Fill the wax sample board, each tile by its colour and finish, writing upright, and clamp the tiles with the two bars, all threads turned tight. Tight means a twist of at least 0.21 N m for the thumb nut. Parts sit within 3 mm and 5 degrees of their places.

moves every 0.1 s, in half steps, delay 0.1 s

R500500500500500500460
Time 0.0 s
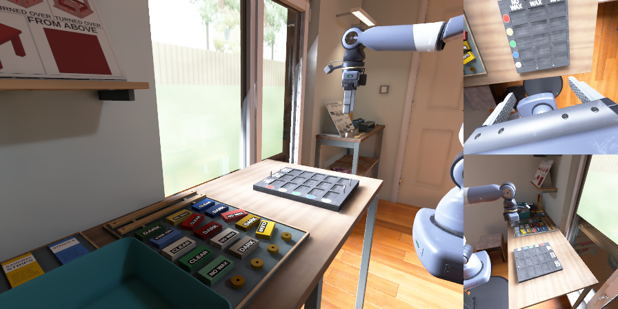C514 R603517469500600500550500587110e664460411

R493500497500498500460
R480500491500494500460
R458500482500488500460
R431502471500480500460
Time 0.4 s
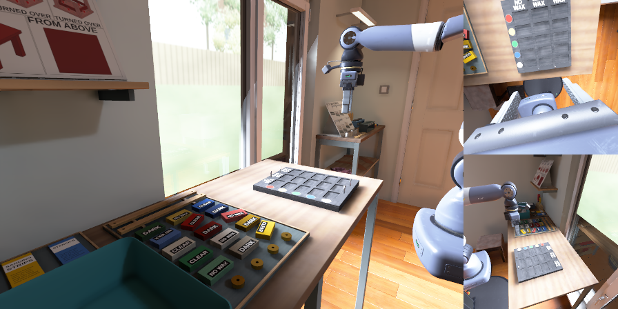C514 R600517468500600500547500588085e664461411

R406514461500474500468
R390532455500470500500
R380552451498466501500
R382568450498466501500
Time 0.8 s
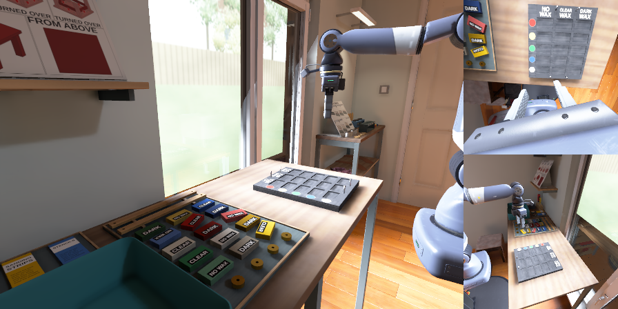C514 R579522459500600500528500596050e654462416

R382580450499466503500
R378586448499466503500
R380582451501466502500
R379584450501466502500
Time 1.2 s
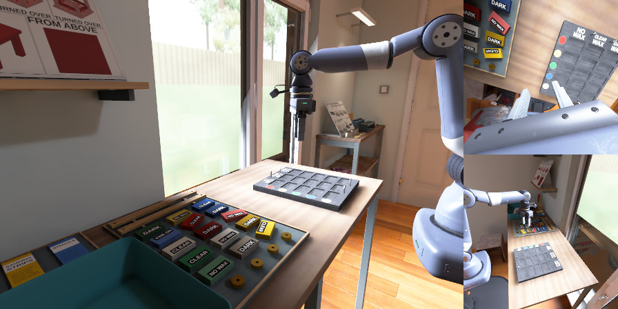C514 R552540448501600500503500600048e634467420

R380584451498466501500
R380584451498466501500
R387584454499468503500
R398584457499470503500
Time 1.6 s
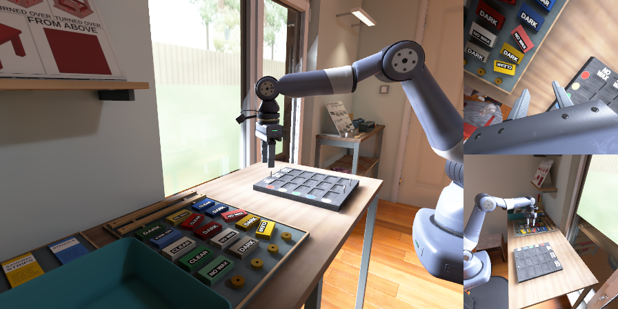C514 R523560435501600500474500597048e605486420

R409582463499474503500
R427576471499480503500
R443566478501484502500
R455556482501486502500
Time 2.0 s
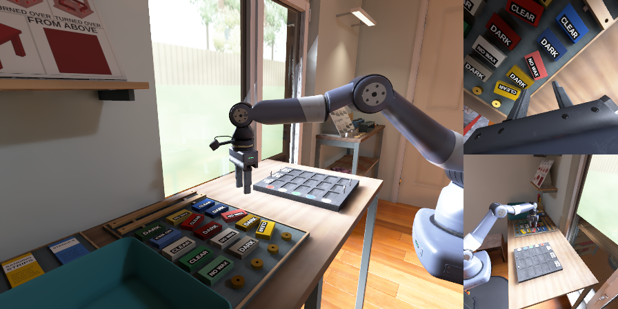C514 R508576429501600500460500592048e592501418

R470540491499492503500
R485526495499496503500
R494514499
hold
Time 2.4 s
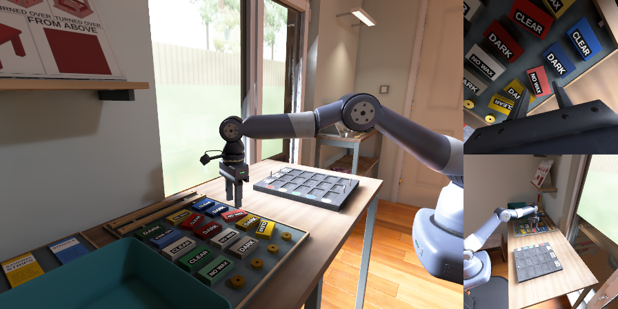C514 R502584426500600500455500589048e586513417

R501498502
hold
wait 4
R504496502
hold
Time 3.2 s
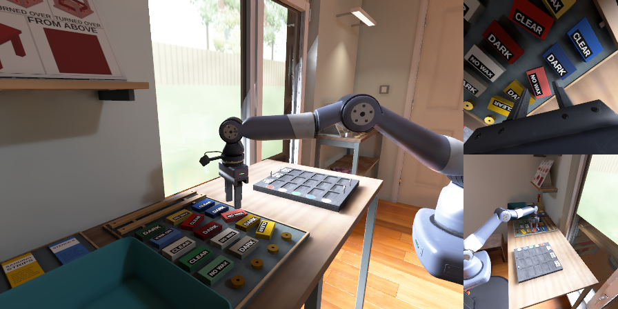C514 R502584426500600500455500589048e585513417

hold
hold
R504504500
R504510500
R503514498500498500500
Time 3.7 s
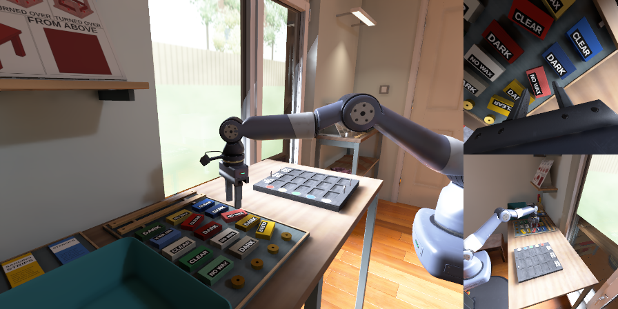C514 R502585426500600500455500589048e586513417

R503518498
R503520498
R504520500
R504518500
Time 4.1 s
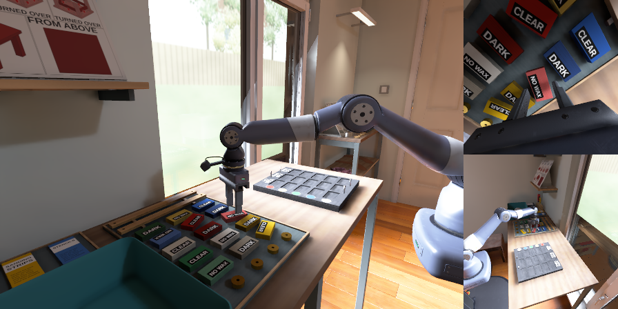C514 R502589426500600500454500589048e585513417

R503514501
R503512501
R503508501
R503504501
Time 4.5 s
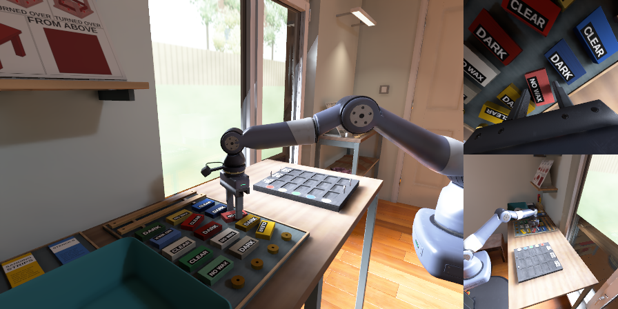C514 R502593426500600500454500589048e585514417

hold
hold
R503498501500500500482
hold
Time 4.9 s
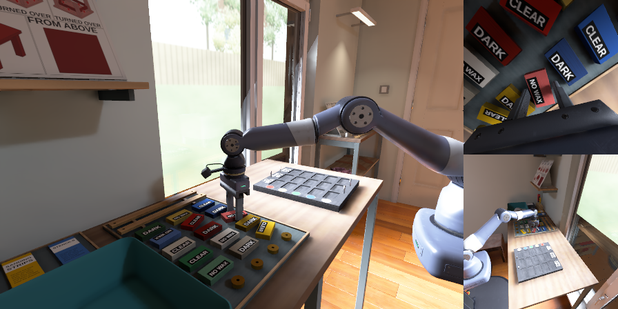C514 R503594426500600500454500589048e585514417

hold
hold
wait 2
R503488501
R504476502
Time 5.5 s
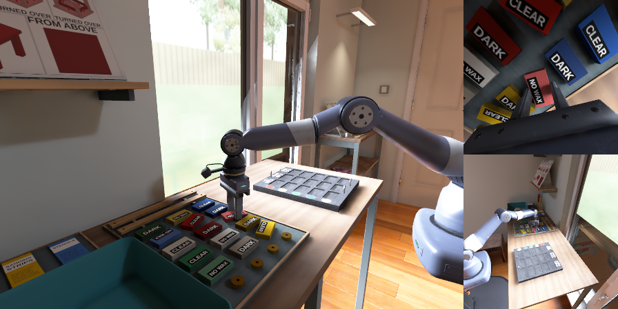C514 R503594426500600500454500589039e585514417

R511458514500498500500
R523446532500494500500
R539444556500488500500
R553452575499486498500
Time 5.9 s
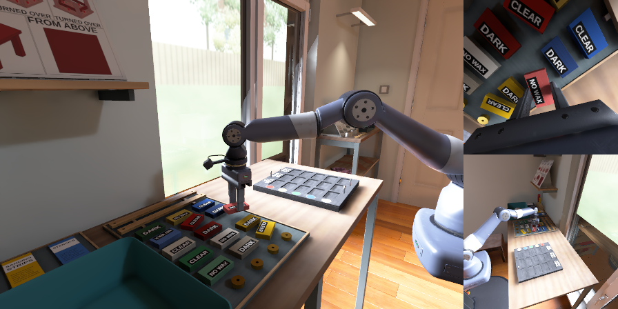C514 R505586429500600500452500588039e587509418

R567466592499482498500
R573482601500480500500
R572492604500480500500
R573496605500480500500
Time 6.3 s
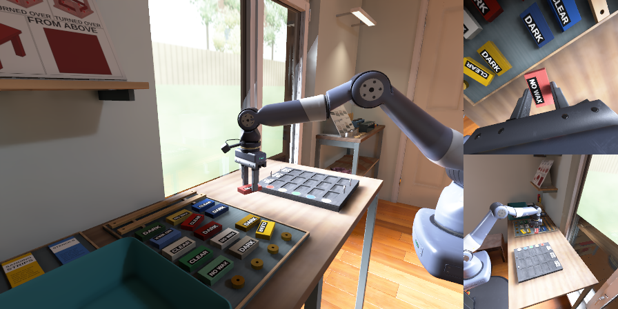C514 R518579448500600500441500581039e597497427

R574498602500480500500
R573498601500480500500
R564498592502482499500
R557500580502484499500
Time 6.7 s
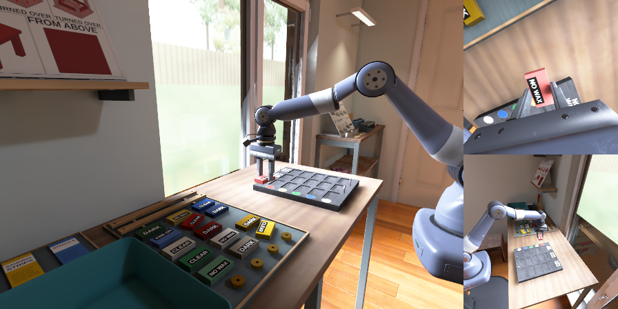C514 R533578471500600499429500571039e606491437

R550504570500488500500
R541510557500490500500
R534518545502492499500
R523524532502494499500
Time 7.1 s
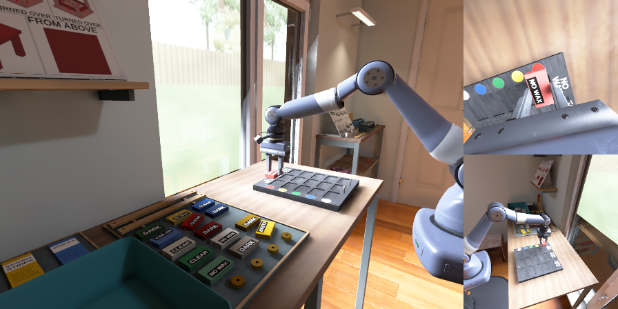C514 R544580487500600499422500563039e611490444

R515524519500496500500
R508518509
R504508502
R503502501
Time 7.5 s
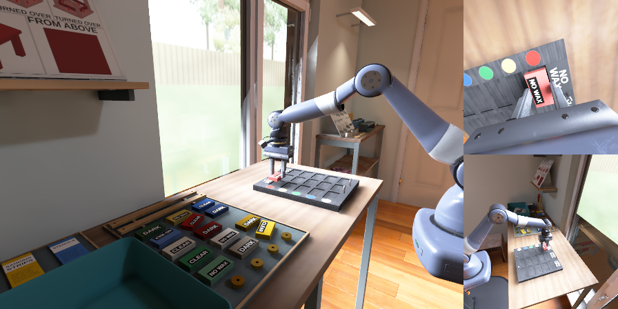C514 R547585492500600500421500561039e611492447

hold
hold
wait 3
R501498497
hold
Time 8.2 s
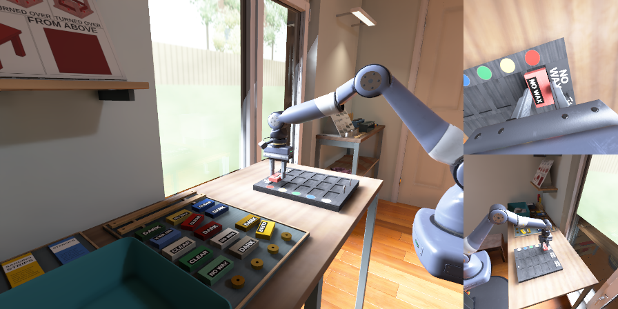C514 R547585492500600500421500561039e611492448

hold
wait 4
R502504499
R502510499
R502514499
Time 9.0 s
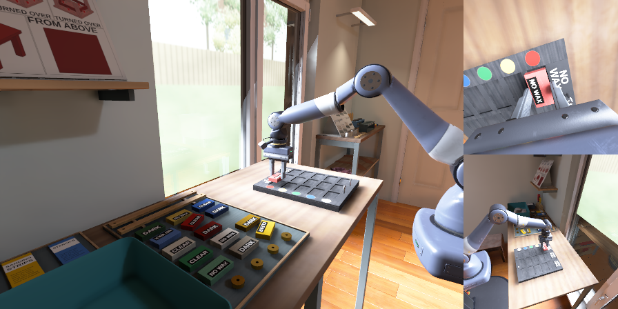C514 R547586492500600500421500561039e610493448

R500514500501500502500
R501510502
R503506501
R502504499
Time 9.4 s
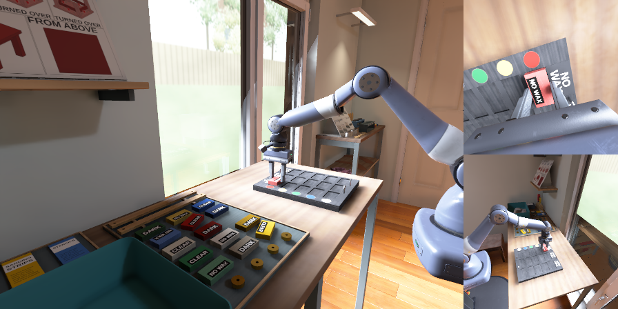C514 R547589492500600500421500561039e610493448

R502504499
R502504499
R503504501
hold
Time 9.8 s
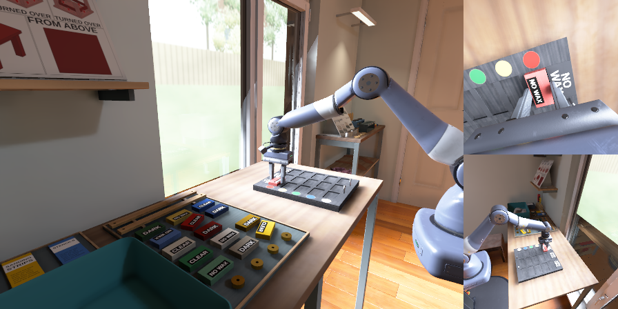C514 R547590492500600500421500561039e610494448

R502500499
hold
hold
R502500499500498500510
R502500499500498500506
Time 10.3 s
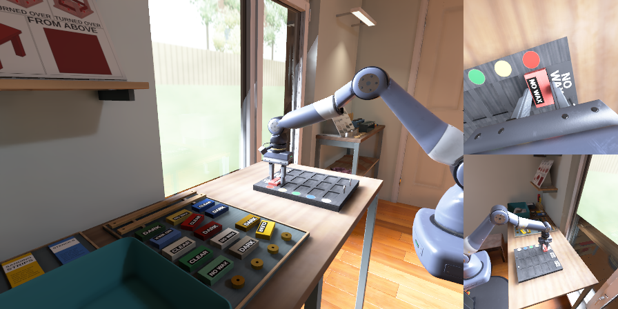C514 R547591492500600500421499561039e610494448

hold
hold
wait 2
R503490501
R502480499
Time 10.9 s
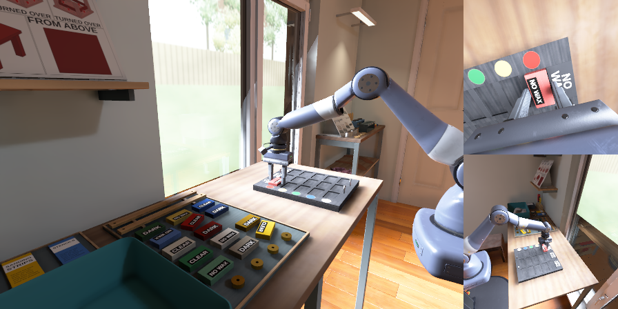C514 R547591492500600500420500560045e610494448

R498466489
R495458474500498500500
R490462452500496500500
R483472425500494500503
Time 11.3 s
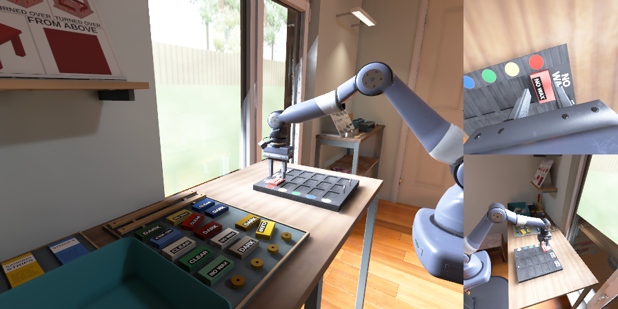C514 R546583488500600500419499559045e611491446

R476486401500490500500
R471494385500488500500
R469498379500488500500
R472500380500488500500
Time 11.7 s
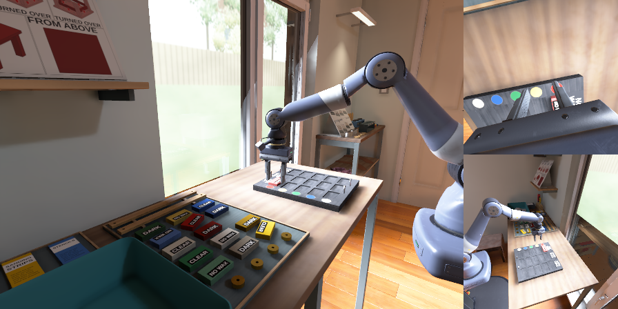C514 R540581466500600501415499553048e610486435

R470498376498488501500
R470498376497488499500
R471498378497488499500
R472498383500488500500
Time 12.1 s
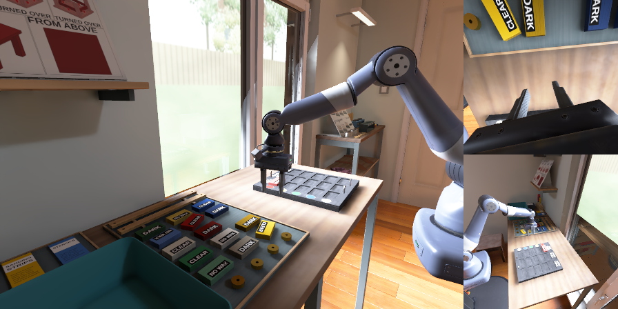C514 R533581439500600500411500545048e608484423

R473498391500490500500
R477500405498490501500
R482506421498492501500
R484510432498494501500
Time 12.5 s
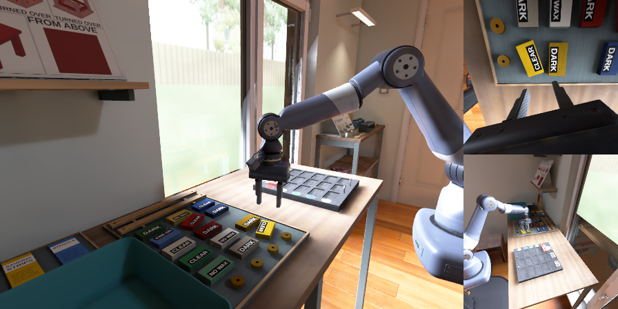C514 R527582414500600500407500537048e604486411

R488518448498494501500
R492524462
R498522478500498500500
R500516488
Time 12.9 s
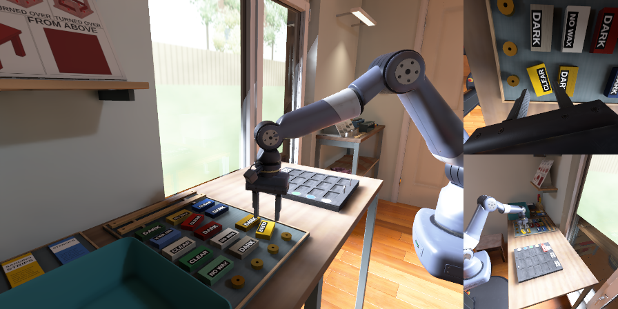C514 R525586405500600500406500535048e601489407

R501510497
hold
hold
R503498501
hold
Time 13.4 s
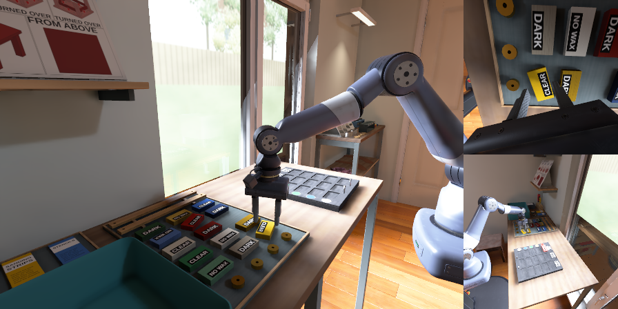C514 R525588404500600500406500535048e600490406

hold
hold
hold
R502498503
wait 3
R501508502
R501516502
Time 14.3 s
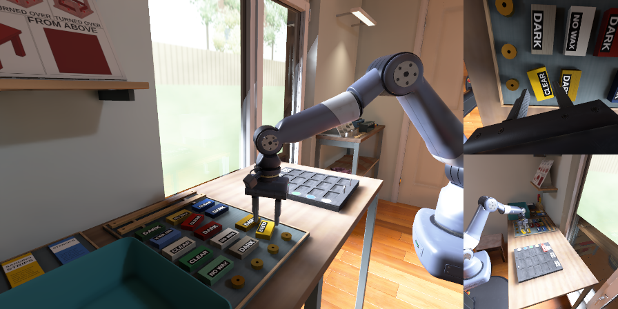C514 R524589405500600500406500535048e600491406

R502520503
R503518501
R503514501
R503508501
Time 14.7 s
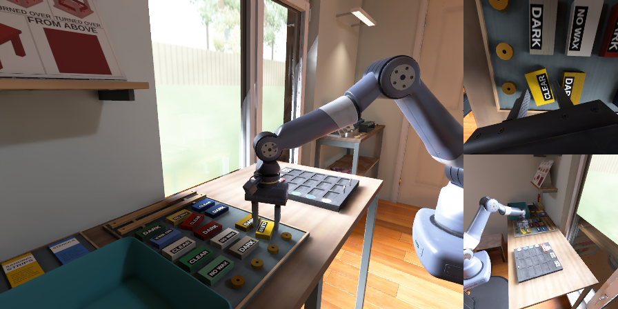C514 R525593405500600500406500535048e599492407

R501502502
hold
hold
R503498501500500500482
hold
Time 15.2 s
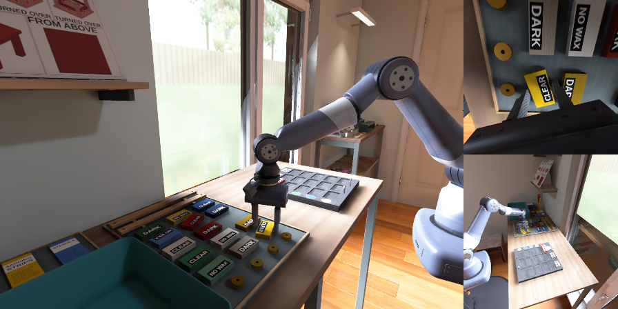C514 R524594405500600500406500535048e598492406

hold
hold
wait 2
R503490501
R503478505498504501500
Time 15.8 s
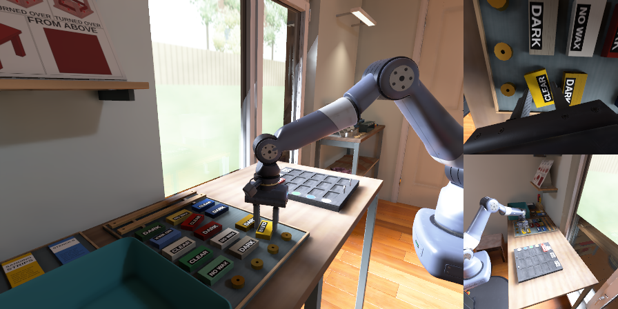C514 R524594405500600500406500535039e598492406

R510458515498516501500
R517444530500530500500
R527444552500552500500
R539452575500574500500
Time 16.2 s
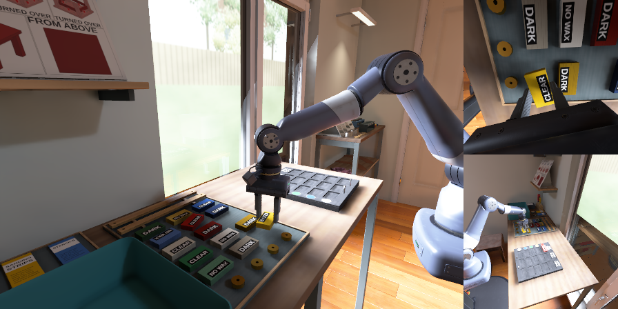C514 R527584410500600500414500550039e604486410

R547470587500590500500
R549486594502598499500
R551494600502602499500
R551496600500602500500
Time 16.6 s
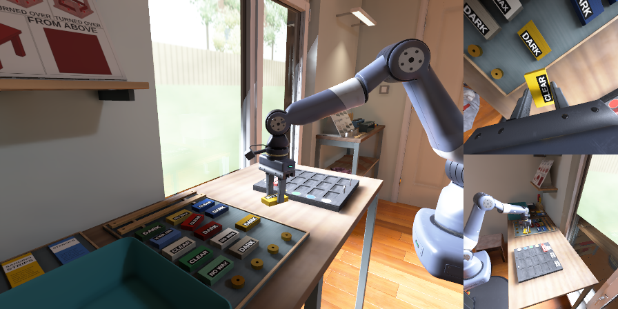C514 R535579426500600500457500590039e610481416

R551498600500602500500
R550500599500602500500
R549500597502602499500
R553498599502604499500
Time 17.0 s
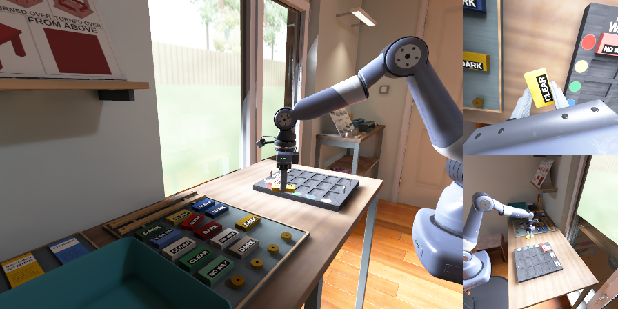C514 R545579448500600499532501595039e616479425

R550498596500600500500
R549498597500600500500
R550498599502602499500
R549498597503600501500
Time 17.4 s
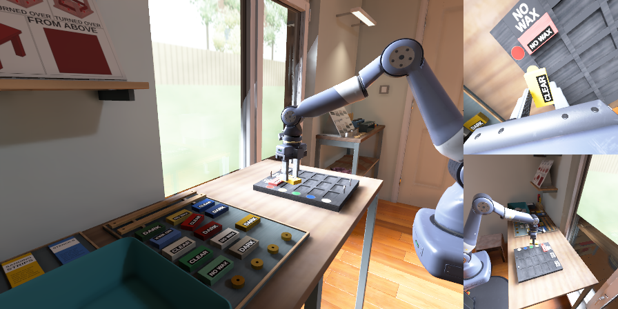C514 R556579470500600499590500544039e620478434

R545500588503592501500
R540502577500582500500
R535510568500570500500
R529520555500558500500
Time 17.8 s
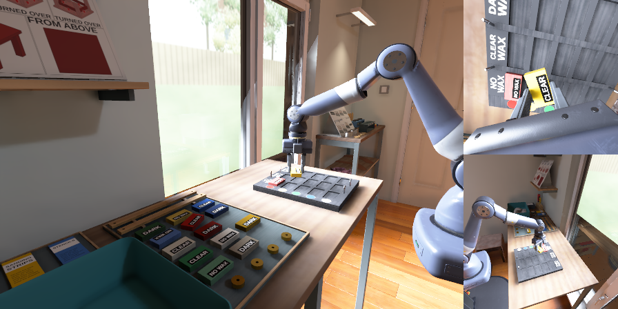C514 R566579490500600499597500476039e624480443

R523528542502544499500
R517530530502532499500
R510526520501520502500
R507518510501510502500
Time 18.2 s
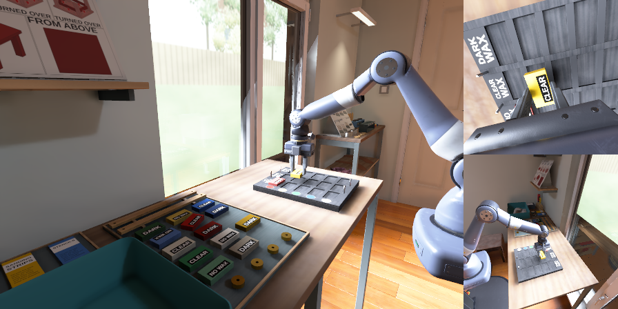C514 R571585500500600499582499443039e624483450

R504510502
R502504499
R500500500500500500500
hold
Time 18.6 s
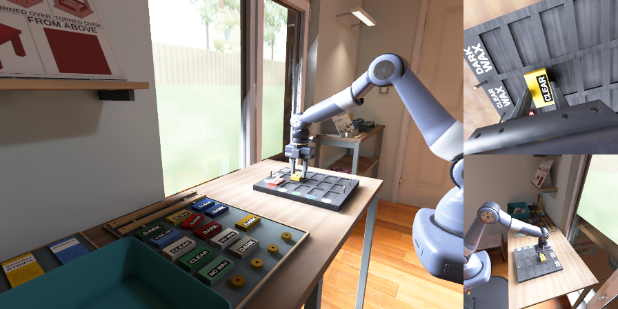C514 R571588501500600500580500440039e623485451

hold
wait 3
R502500496
hold
R501498497
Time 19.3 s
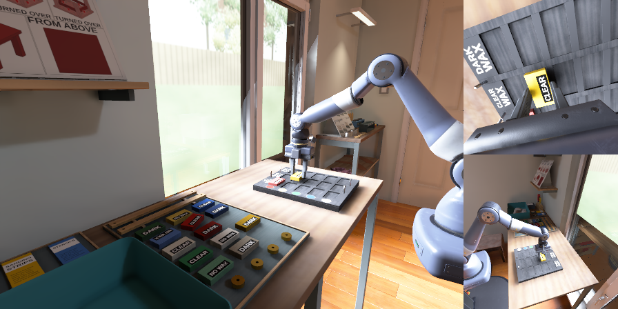C514 R571588501500600500580500440039e623485451

hold
hold
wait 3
R502502499
R500504500498500501500
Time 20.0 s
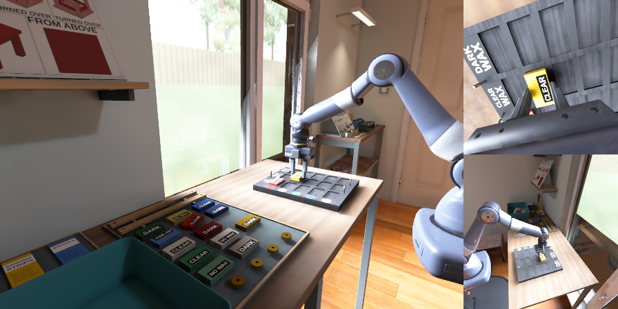C514 R571588501500600500580500440039e623485451

R500506500
R502504499
R502504499
R502506499
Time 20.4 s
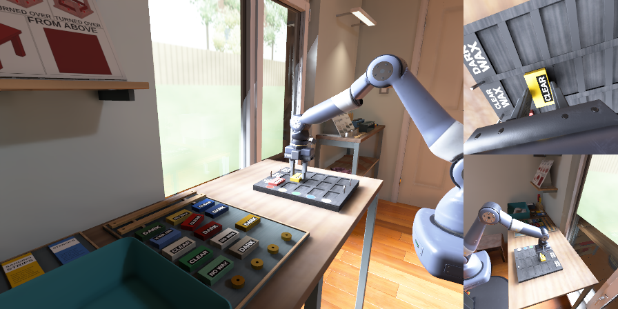C514 R571589501499600499580500440039e623485451

R502506499
R502504499
hold
hold
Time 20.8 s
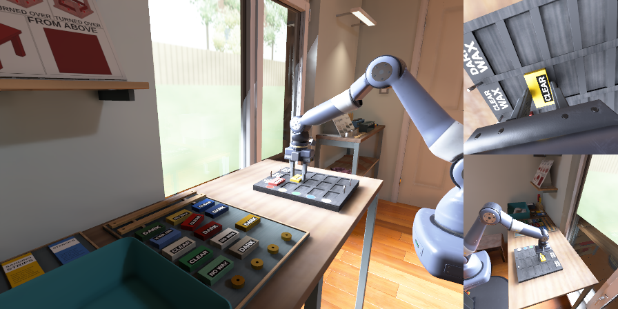C514 R571591501499600499580500440039e622486452

R502500499500500500510
R502500499500500500506
hold
hold
hold
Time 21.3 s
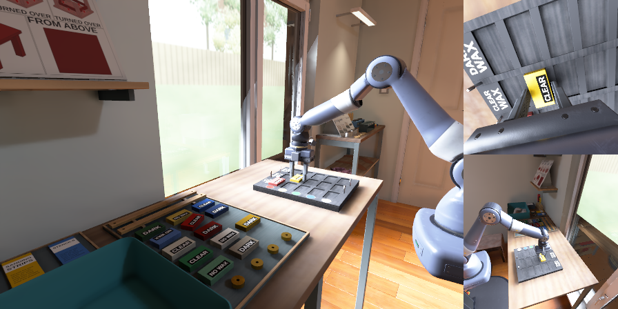C514 R571591501499600499580500440045e622486452

hold
R503490501
R501480497
R494468487
R483460473
R467462450
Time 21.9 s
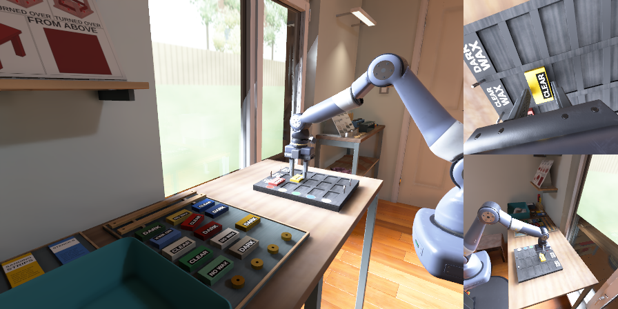C514 R570587500499600499580500440045e623484450

R453472428500502500503
R441484409
R433492400
R431498397
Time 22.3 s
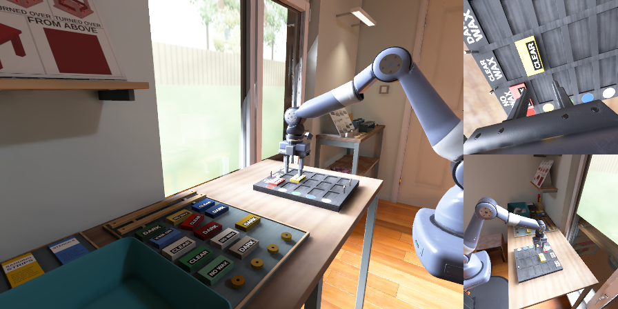C514 R560581485499600499579500439048e621481442

R431500397500502500500
R432500399
R431500397
R432498399
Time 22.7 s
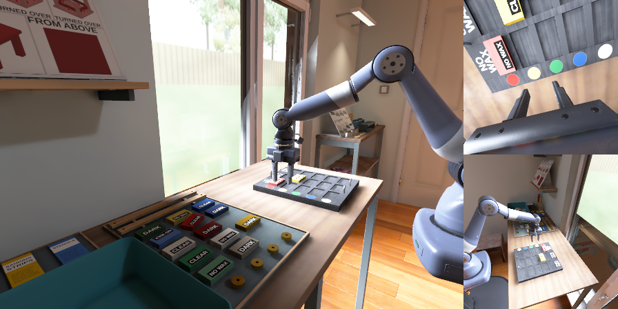C514 R545581462500600500579500438048e613482432

R434498398
R434498402501502502500
R435500404
R442498411
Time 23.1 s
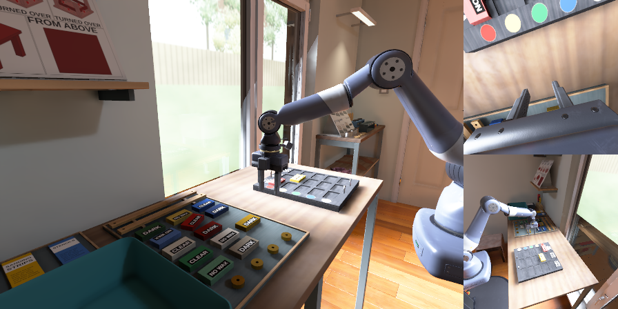C514 R530581440500600500578500438048e605487422

R448498419
R455504434
R465512446
R473520458500502500500
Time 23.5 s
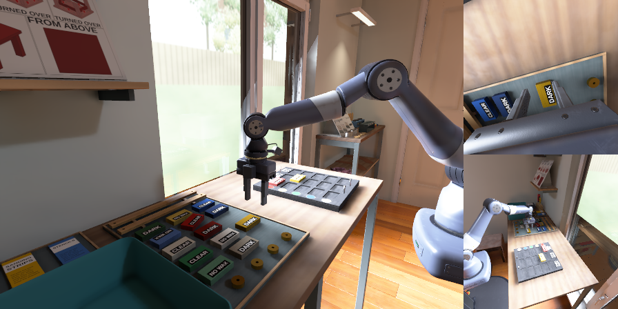C514 R518582422500600500578500438048e597494415

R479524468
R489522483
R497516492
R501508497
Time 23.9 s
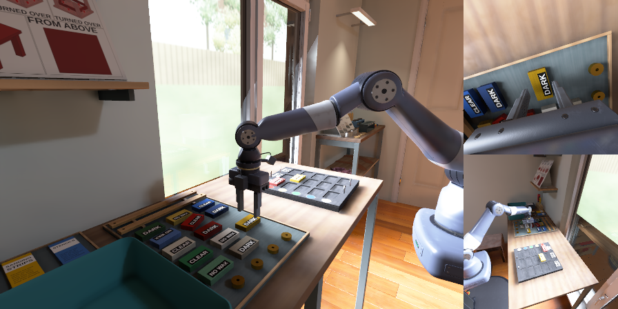C514 R513587415500600501577500437048e592500411

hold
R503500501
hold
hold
